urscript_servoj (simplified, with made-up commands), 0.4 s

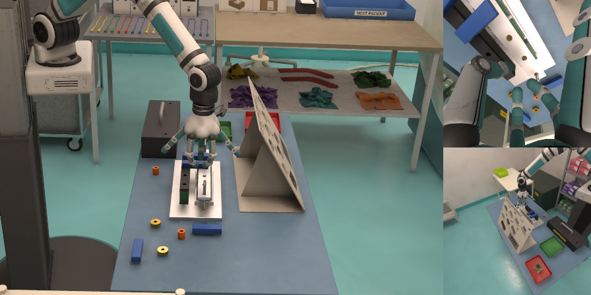R joints 47 43 88 -1 50 53, 463 -441 966, -2 1 -100, -17 -99 -1, 32, tips 0 -24 146, 107 -35 135, 14 19 146, -14 20 146, -105 -34 136. Torso joints 760. Base. Camera 204 -1991 1802, 18 87 -45, 98 -18 4
servoj([0.8284, 0.7586, 1.5347, -0.0092, 0.8651, 0.9172])
rq_move(203)
set_thumb([0.000, -0.024, 0.146])
set_index([0.107, -0.035, 0.135])
set_middle([0.014, 0.019, 0.146])
set_ring([-0.014, 0.020, 0.146])
set_little([-0.105, -0.034, 0.136])
set_torso([0.760])
set_base([0.000, 0.000, 0.0000])

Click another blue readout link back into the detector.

servoj([0.9312, 0.9752, 1.1666, -0.0110, 1.0046, 0.8048])
rq_move(201)
set_thumb([0.000, -0.025, 0.146])
set_index([0.110, -0.036, 0.131])
set_middle([0.015, 0.020, 0.147])
set_little([-0.112, -0.037, 0.129])
